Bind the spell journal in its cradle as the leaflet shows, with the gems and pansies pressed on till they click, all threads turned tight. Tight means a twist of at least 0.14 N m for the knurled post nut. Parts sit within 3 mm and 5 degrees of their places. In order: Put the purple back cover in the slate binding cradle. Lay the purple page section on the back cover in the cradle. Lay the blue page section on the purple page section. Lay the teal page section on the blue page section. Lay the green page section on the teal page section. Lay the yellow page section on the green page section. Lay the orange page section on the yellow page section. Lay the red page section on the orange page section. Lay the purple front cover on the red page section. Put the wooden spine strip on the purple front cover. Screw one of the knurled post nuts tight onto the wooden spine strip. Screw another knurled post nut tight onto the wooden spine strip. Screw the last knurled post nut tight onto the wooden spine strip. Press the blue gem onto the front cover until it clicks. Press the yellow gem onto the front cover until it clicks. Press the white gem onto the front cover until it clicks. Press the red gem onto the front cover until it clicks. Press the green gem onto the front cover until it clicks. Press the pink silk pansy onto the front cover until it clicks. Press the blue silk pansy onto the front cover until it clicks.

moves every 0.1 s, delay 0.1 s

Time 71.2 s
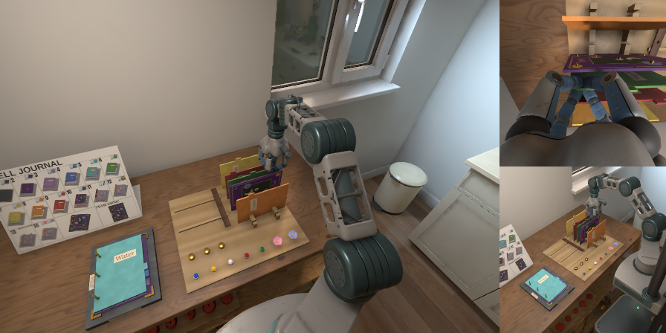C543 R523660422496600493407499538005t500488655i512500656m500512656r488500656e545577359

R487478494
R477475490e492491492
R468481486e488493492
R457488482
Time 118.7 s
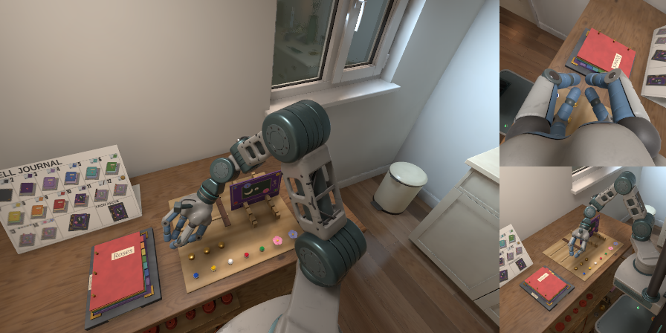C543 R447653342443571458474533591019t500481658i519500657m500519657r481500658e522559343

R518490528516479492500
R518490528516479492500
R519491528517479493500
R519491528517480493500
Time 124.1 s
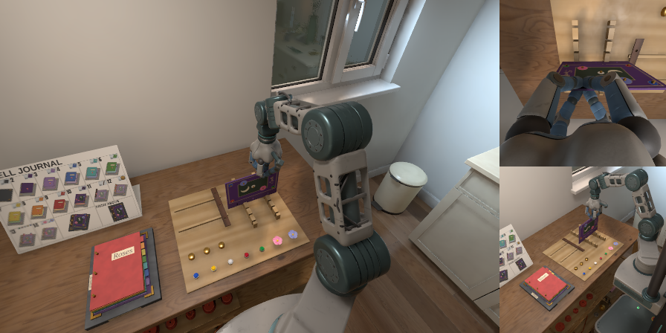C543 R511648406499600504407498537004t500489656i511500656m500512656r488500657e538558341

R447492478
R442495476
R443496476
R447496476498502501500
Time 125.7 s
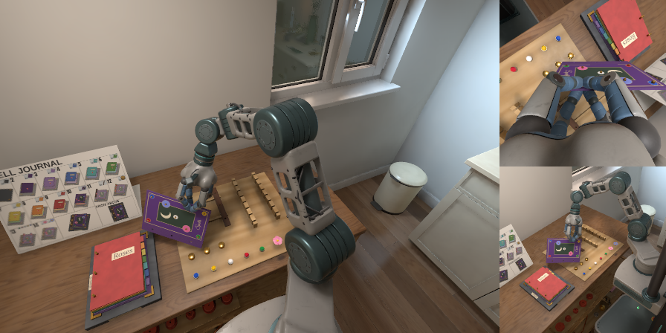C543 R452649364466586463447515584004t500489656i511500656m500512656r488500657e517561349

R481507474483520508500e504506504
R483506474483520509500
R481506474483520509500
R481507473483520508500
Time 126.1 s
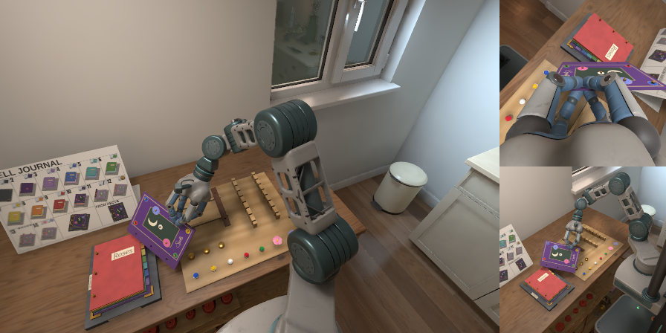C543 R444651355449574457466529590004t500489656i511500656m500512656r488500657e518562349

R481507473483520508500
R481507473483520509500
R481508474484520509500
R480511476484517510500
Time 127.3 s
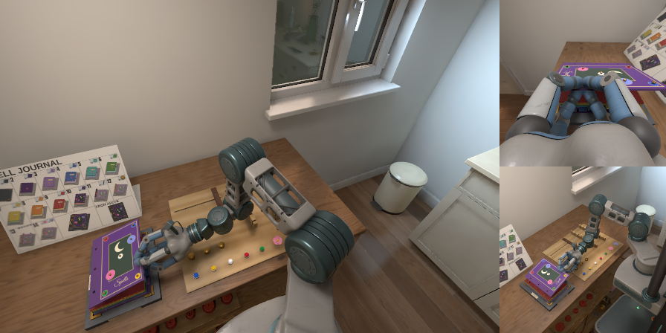C543 R419667331410519461484568571004t500489656i511500656m500512656r488500657e495599364

hold
hold
R500500500
hold
R498501500
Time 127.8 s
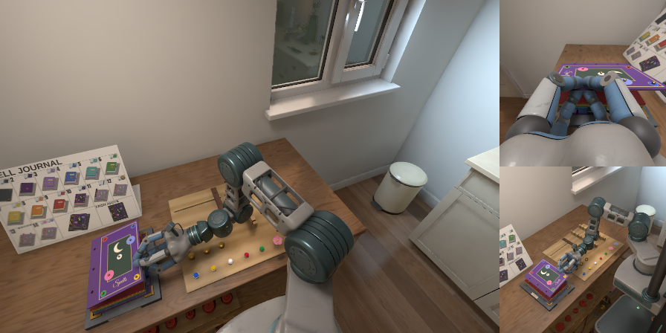C543 R418668331409517462483569571004t500489656i511500656m500512656r488500657e495600364

R495504499500501500500t500521487i467500474m499467476
R494506499500501499500
R496506499
R499505500
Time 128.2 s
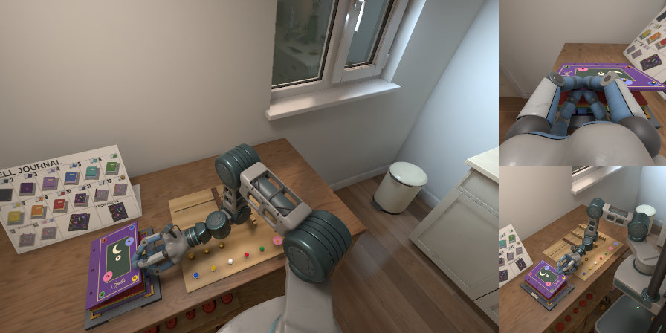C543 R417670330409518462484569571004t500489656i511500656m500512656r488500657e493601364

R500506500
R500507500501500499500
R500507500501500498500
R501508500501500498500
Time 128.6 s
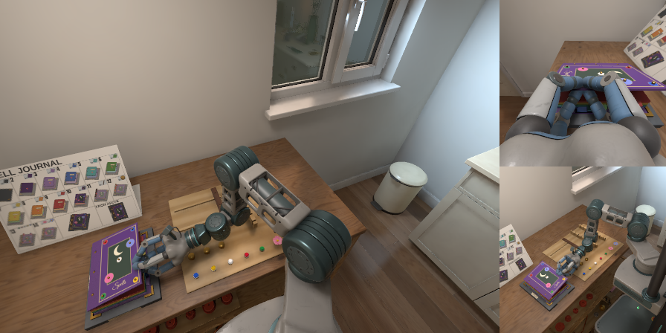C543 R416673330409520462485568571004t500489656i511500656m500512656r488500657e492603364

R502511500m499467476r535500473
R502510501
Rm499467476
R500501500501500499500m499467476
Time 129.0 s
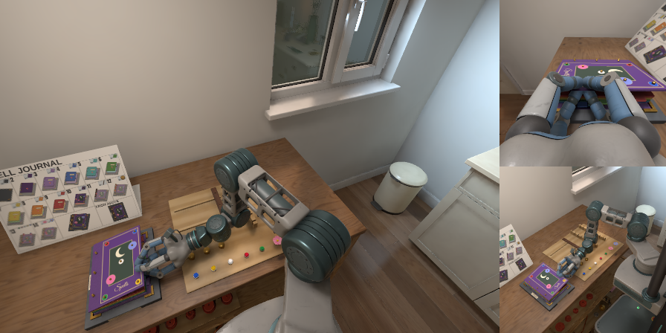C543 R417677331410521462486568572004t500489656i511500656m500512656r488500657e492606364

Rm499467476e502497497
R500500500m499467476
Rm499467475
Rt500516491i474500482m499474483r527500481
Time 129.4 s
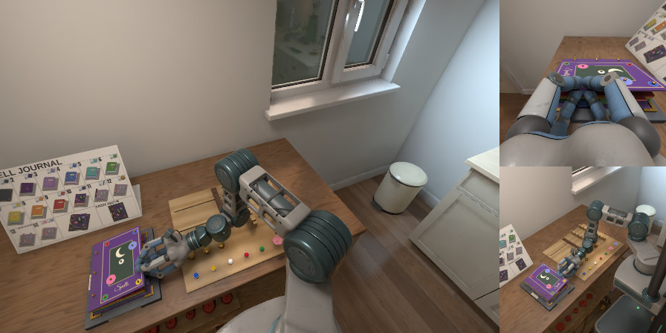C543 R417677331410522462486568572004t500489656i511500656m500512656r488500657e492605364

Rt500506497i491500495m500491495r510500495
Rt500499500i501500500m500501500r499500500
Rt500497500i503500500m500503500r497500500
Rt500495500i505500500m500504500r495500500
Rt500489500i510500500m500510500r490500500
Rt500488500i512500500m500511500r489500499
Rt500493501i507500501m500511500r493500500
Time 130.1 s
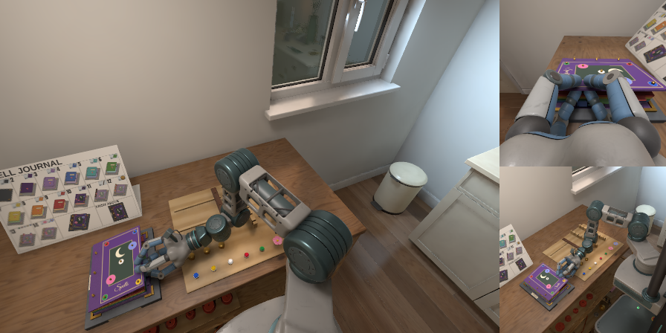C543 R417677331410522462487568572021t500480657i519500657m500520657r480500657e492605364

R502500501t500494501i507500501m500512500r494500500
R512498505t500489501i512500501m500518500r488500501
R522494509500500499500t500490500m500519499r487500500
R524478509502500494500m500511500r488500500
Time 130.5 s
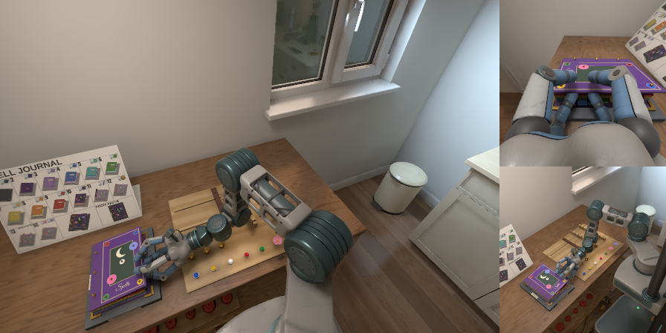C543 R420676332410522463487568572048t500468658i530500658m500536657r469500658e497604365

R521465505505500488500m500499501r494500500
R518461504508498485500m500493501r501500500
R518466509510495486500
R517478517512490488500
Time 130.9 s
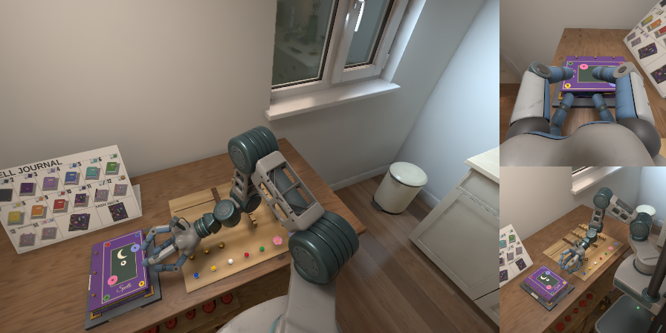C543 R429664335415539464496563578055t500464657i536500658m500538657r462500657e507575358

R516489523513486490500
R515498528514483491500r501500500
R515503531515482492500
R514505532516481493500
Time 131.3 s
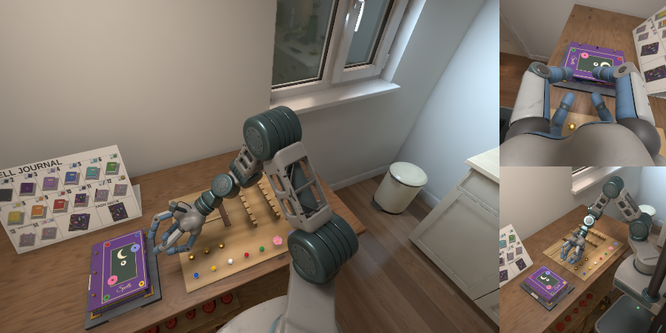C543 R436660344429557458487548587053t500464657i536500658m500536657r464500657e514568354

R514505532516480493500
R515505531516480493500
R515505531516481493500
R514505531516481493500
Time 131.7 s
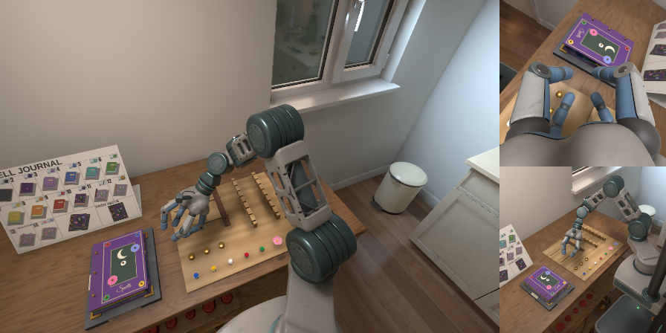C543 R443663357447572455466530589053t500464657i536500658m500536657r465500657e514569356

R514505531516481493500
R514506530516480493500
R515506530516480492500
R514506530516481492500
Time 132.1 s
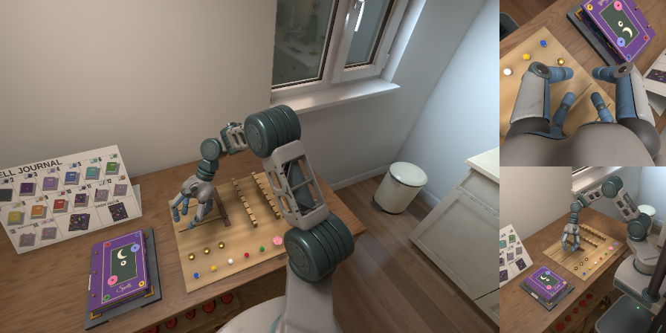C543 R450665370466585461445515582053t500464657i536500658m500536657r465500657e512570357

R514505530516481493500
R514505530516481493500e498504495
R515505530516480493500
R515505529516480493500
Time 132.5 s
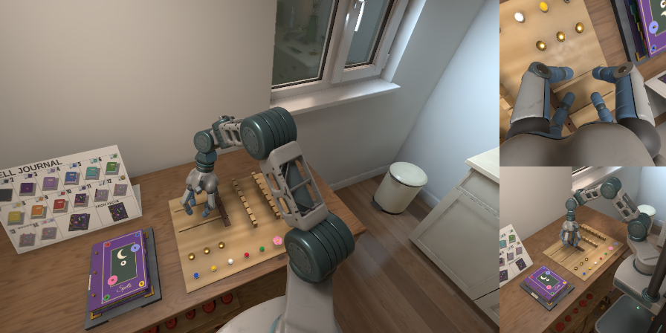C543 R456668381481594472428506569053t500464657i536500658m500536657r465500657e511571356

R514506529517481493500
R514508527516483493500
R515510525514484494500
R514517520510489496500
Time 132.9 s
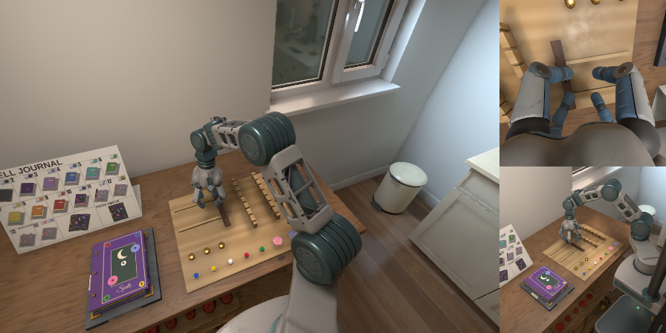C543 R462671393495599490412501548053t500464657i536500658m500536657r465500657e509572354

R512522513507493497500
R510523508
R508519505
R505514503
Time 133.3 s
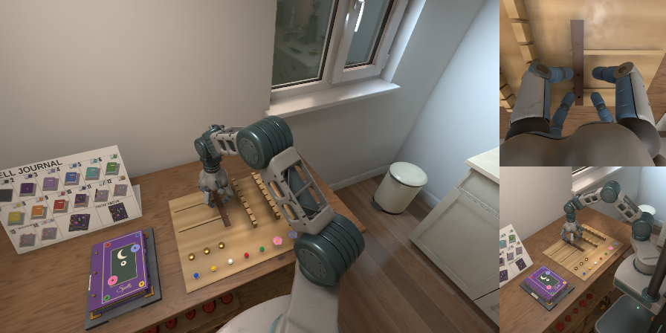C543 R468679399500600499407500537053t500464657i536500658m500536657r465500657e509575354

R503509501
R501504500
hold
hold
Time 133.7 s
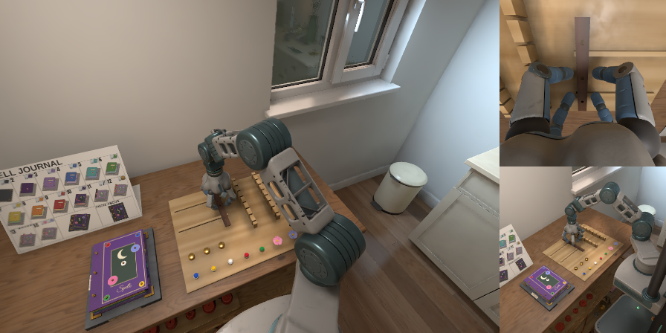C543 R470683400500600500407500537053t500464657i536500658m500536657r465500657e508577356

hold
R500507500
R501514500
R501518500
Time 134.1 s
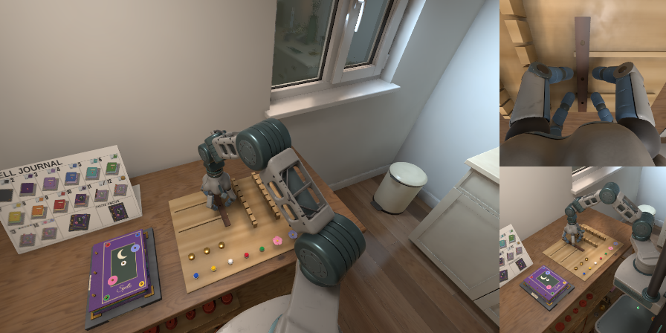C543 R470686400500600499407500537053t500464657i536500658m500536657r465500657e508578356

R500516500
R500512500
R500508501501500500500
hold
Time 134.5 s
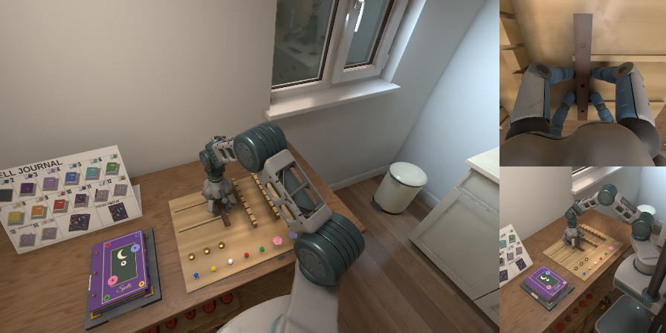C543 R470691400500600500407500537053t500464657i536500658m500536657r465500657e506581358

hold
hold
Rt500505500i495500500m500496500r505500500
hold
Rt500505500i495500500m500496500
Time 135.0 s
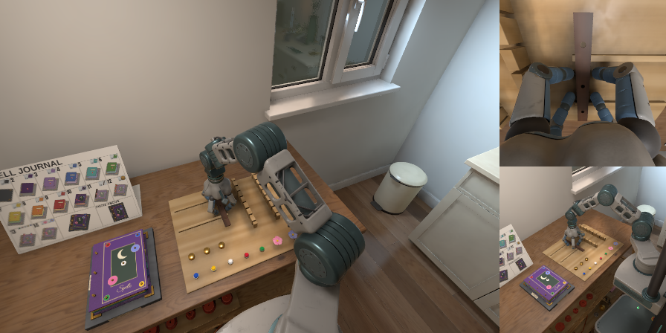C543 R470691400500600500407500537049t500467657i535500658m500534657r467500657e506581358

Rt500505500i494500499m500496500r505500500
R501502501t500505500i493500499m500496500r504500500
Rt500505500m500496500r504500500
Rt500505500i494500500m500499500r505500500
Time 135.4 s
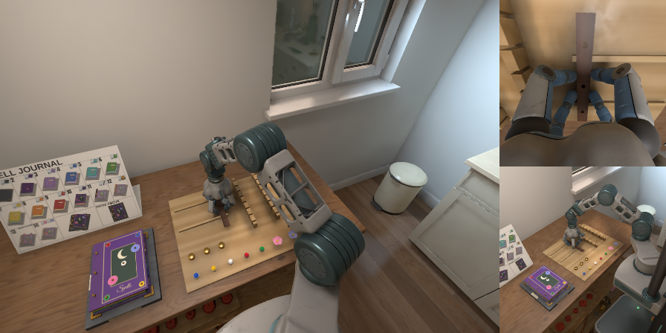C543 R470691400500600500407500537038t500473657i532500658m500530657r471500657e506581358

Rt500501500i498500499r501500500
Rt500503499i493500498m500494498r505500498
Rt500504497i490500496m500490496r507500496
Rt500504498m500491497r507500497
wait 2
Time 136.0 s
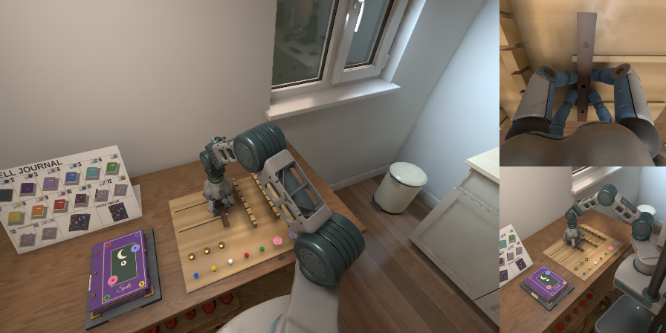C543 R470691400500600500407500537034t500475657i531500657m500529657r474500657e506581358

R496488496
R491475493m500493498
R487467490
R486468489
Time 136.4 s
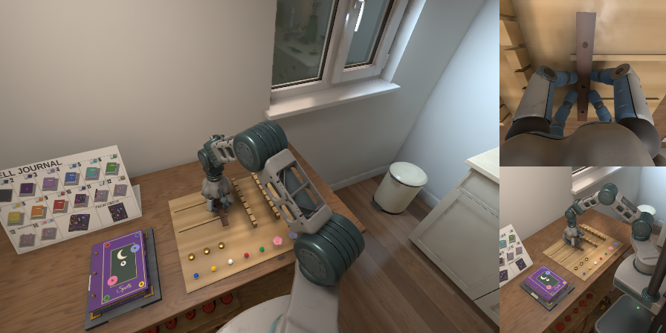C543 R467685398500600500407500537035t500475657i530500657m500529657r474500657e507576354

R484471487
R480476484
R472484478e490496487
R466491472
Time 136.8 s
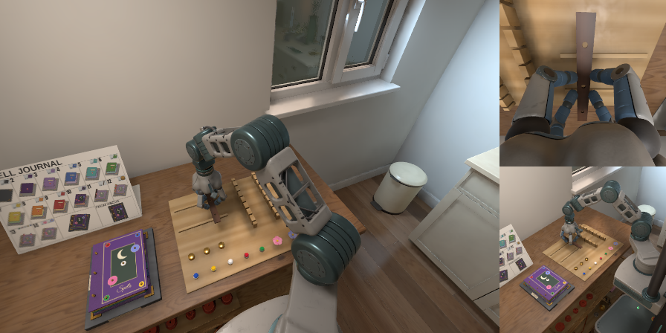C543 R460673393500600501407500537035t500475657i530500657m500529657r474500657e504571349

R461496468500500499500
R458498467
R458500466500500499500
R459499466
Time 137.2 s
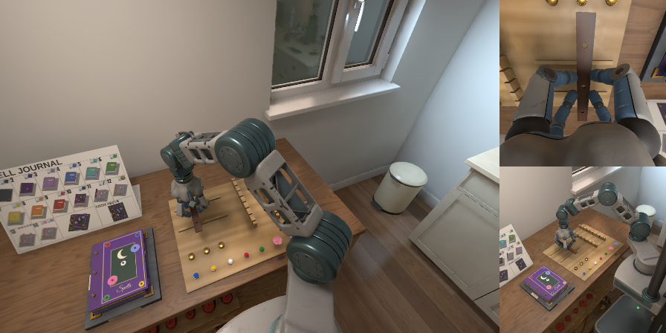C543 R444672379501600501407501537035t500475657i530500657m500529657r474500657e494571343

R458499466
R458499466i493501498m500492497r506501498
R458500466500499499500
R459500466
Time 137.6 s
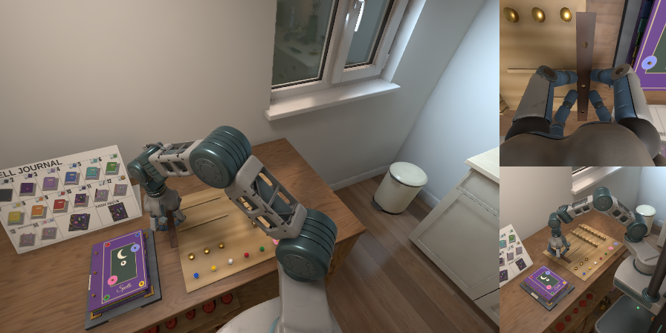C543 R427671365502600501407502538035t500475657i530500657m500528657r474500657e482573337

R458499466e470511485
R458499466501500500500e469514484
R459499466
R458500465
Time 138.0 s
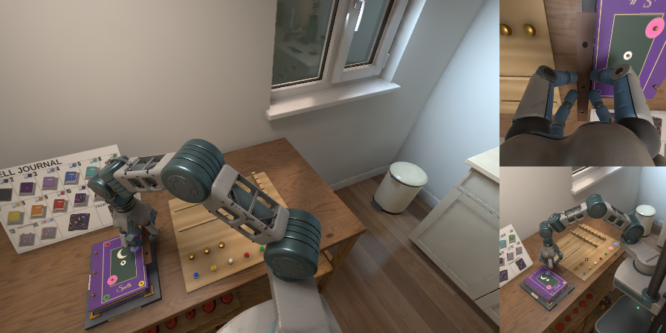C543 R411671353503600501407502537034t500475657i530500657m500528657r474500657e473577332

R458500466500500500500
R458499466500500499500
R458499466
R460500467
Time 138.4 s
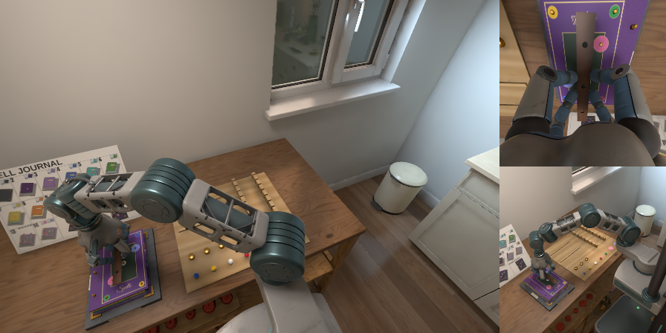C543 R392671337504600501407503537034t500475657i530500657m500528657r474500657e455584322

R469504474501500500500
R479508483
R490509492
R497507498
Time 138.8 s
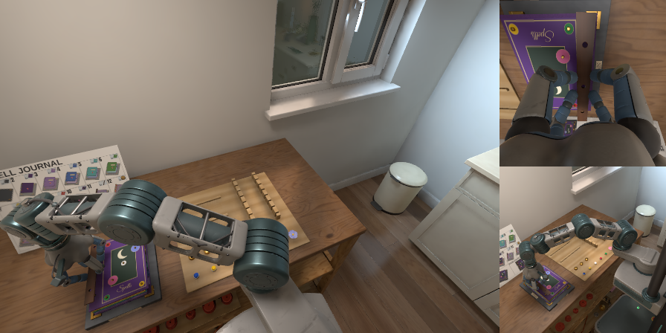C543 R381672328505600502407504537034t500475657i530500657m500528657r474500657e447589317

R500504501
hold
hold
hold
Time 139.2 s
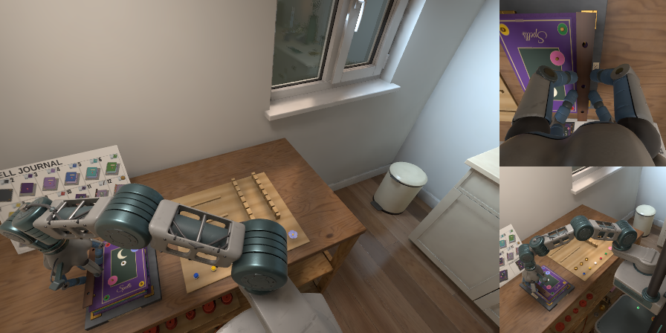C543 R380675327505600502407503537034t500475657i530500657m500528657r474500657e446590317

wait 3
R501503500500499500500
R502506500500497501500
R501507500
R501506501
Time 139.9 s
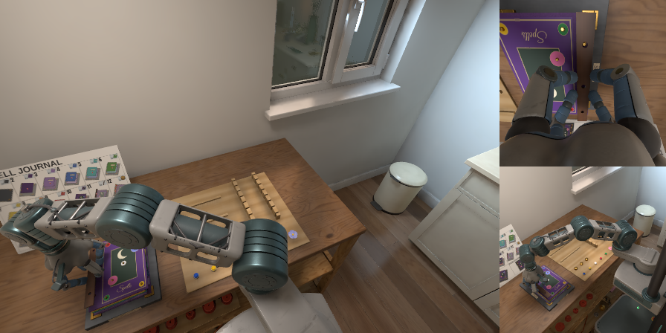C543 R380676327504600502407503535034t500475657i530500657m500528657r474500657e446590317

R500506500
R500505500
R500503500
hold
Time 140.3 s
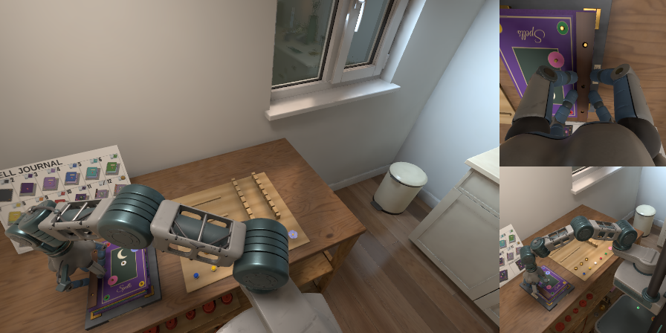C543 R380678327504600502406503535034t500475657i530500657m500528657r474500657e446591317

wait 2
Rt500502499i497501499m500496498r503501499
Rt500501500i501500500m500501500r501500500
Rt500498500i502500500m500502500r498500500
Rt500496500i504500500m500504500r496500500
Rt500495500i504500500m500504500r495500500
hold
